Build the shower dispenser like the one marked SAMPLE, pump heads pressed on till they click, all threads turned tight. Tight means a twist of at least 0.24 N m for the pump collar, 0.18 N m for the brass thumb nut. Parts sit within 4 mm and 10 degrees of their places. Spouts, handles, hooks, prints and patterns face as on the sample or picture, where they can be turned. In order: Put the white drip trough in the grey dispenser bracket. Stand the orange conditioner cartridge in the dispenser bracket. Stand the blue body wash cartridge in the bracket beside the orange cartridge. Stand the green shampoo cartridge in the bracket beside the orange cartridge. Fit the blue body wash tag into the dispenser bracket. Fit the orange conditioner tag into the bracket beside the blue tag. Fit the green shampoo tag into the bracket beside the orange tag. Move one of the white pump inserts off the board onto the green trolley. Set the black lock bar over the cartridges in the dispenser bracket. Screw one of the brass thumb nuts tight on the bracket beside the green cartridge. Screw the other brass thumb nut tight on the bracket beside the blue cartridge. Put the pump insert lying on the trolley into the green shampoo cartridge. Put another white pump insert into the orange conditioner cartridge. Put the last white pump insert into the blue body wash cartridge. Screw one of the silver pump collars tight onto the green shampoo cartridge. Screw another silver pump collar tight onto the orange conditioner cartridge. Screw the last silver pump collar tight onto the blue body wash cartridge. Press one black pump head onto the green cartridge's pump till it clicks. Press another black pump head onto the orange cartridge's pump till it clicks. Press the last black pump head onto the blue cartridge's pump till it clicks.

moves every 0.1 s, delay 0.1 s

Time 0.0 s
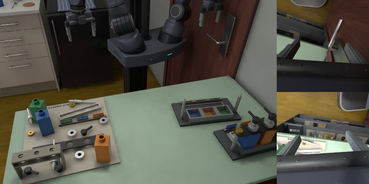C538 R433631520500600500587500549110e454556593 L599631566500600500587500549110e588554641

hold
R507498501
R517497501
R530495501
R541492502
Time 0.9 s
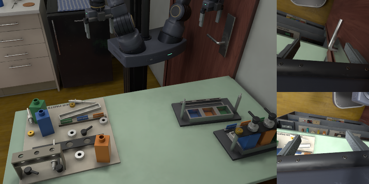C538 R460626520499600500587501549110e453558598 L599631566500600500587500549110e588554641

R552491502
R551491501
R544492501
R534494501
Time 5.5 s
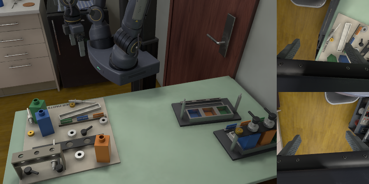C538 R385622602500600500551500414110e454557638 L432631490500600500551500414110e507554502

B504498486
hold
hold
hold
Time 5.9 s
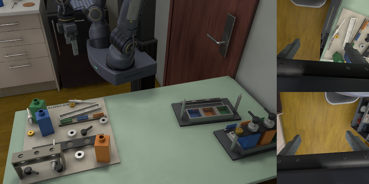C538 R385622606500600500547500412110e455557639 L426631492500600500547500411110e502554501

hold
hold
L502506491500500500460
L504514481500500500460
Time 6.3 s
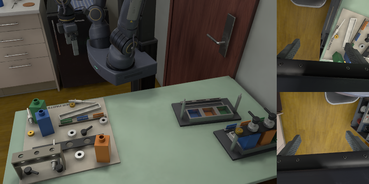C538 R385622606500600500547500412110e455557639 L427631492500600500547500412110e502554501

L505526472500500500460
L506536467
L506541464500501500460
L507542464499501500460
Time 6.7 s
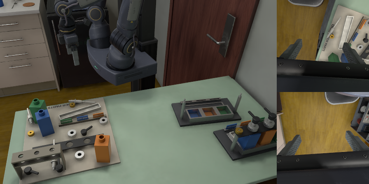C538 R385622606500600500547500412110e455557639 L429643479501600500547500412085e497555496

L507543464499500501460
L507544465499500501460
L506542466499500500473
L506541467
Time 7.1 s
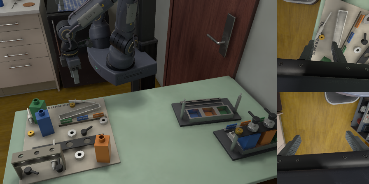C538 R385622605500600500547500412110e455557639 L431661464500600500546500411028e489558486

L505535473
L503526482
L502513492
L501504498
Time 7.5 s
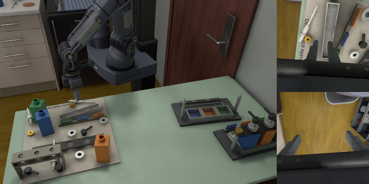C538 R385622605500600500547500412110e455557639 L433675454500600500546500411022e484562477

hold
hold
L500499501500501500500
hold
L500505501
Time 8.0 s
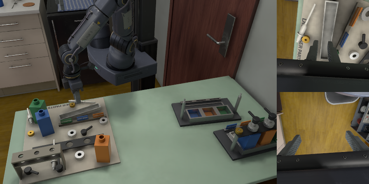C538 R385622605500600500547500412110e455557639 L433675454500600500545499411022e484562477

L500515501500500501500
L500524501
L500529501
L500527501
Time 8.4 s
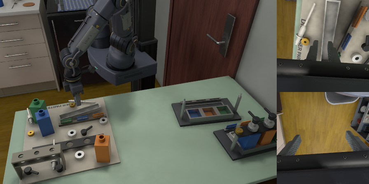C538 R385622605500600500547500412110e455557639 L433683454500600500545500411022e480566472

L500521501
L501513501
L501506501
hold
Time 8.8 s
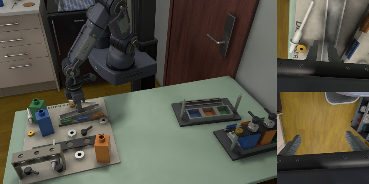C538 R385622605500600500547500412110e455557639 L433691454500600500545500411022e476569468

hold
L500499500500500500477
hold
hold
hold
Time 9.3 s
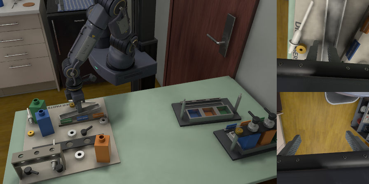C538 R385622605500600500547500412110e455557639 L432691454500600500545500411018e476569468

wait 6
L501499501
hold
hold
hold
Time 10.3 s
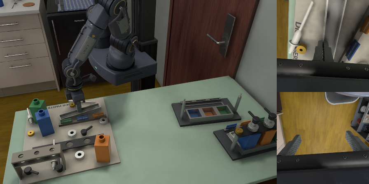C538 R385622605500600500547500412110e455557639 L433691454500600500545500411001e476569468

L501491501
L504483501
L514477500500501500500
L526475499
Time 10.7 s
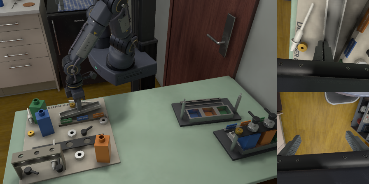C538 R385622605500600500547500412110e455557639 L434687454500600500545500411001e478567470

L540476498500502500500
L550481496500503500500
L556487494500504500500
L556493493500504499500
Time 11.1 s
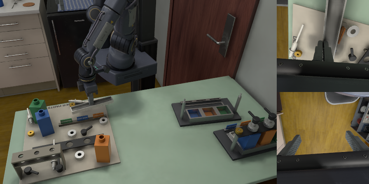C538 R385622605500600500547500412110e455557639 L454677452499600500541500409001e492559485

L557496493500504499500
L557498494500503500500
L557498497500503500500
L556498500500504499500
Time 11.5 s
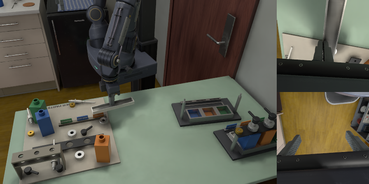C538 R385622605500600500547500412110e455557639 L478677450499600500537501407001e497555493

L556499502500504499500
L556499504500504499500
L558499505500504499500
L557498507500504500500
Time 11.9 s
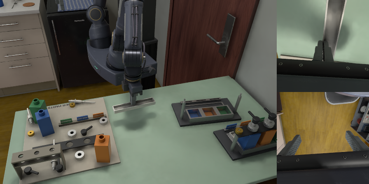C538 R385622605500600500547500412110e455557639 L501676451499600500532500405001e497554497

L557498508500504500500
L556499509500504499500
L556499510500504499500
L556499511500504499500
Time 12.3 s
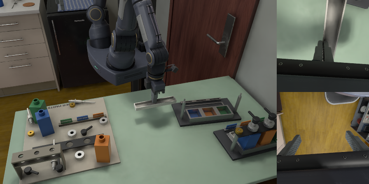C538 R385622605500600500547500412110e455557639 L525676454499600500527500404001e497556493

L555499511500504500500
L556499511500504500500
L555499511500504499500e517512483
L555501511500504499500
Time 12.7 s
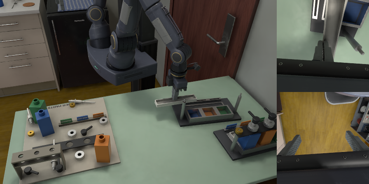C538 R385622605500600500547500412110e455557639 L549676459499600500522500402001e503560485

L554504511500504500500
L554508511500504500500
L552514510499504499500
L544519507499503499500
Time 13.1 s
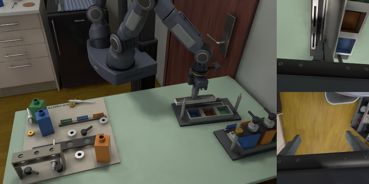C538 R385621605500600500547500412110e455557639 L571679463499600500517500401001e515569478

L531520505
L516517503
L505509501
hold
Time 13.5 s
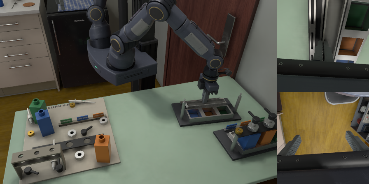C538 R385621605500600500547500412110e455557639 L580687464499600500515500401001e523576474

L499499500
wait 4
L498499500
hold
hold
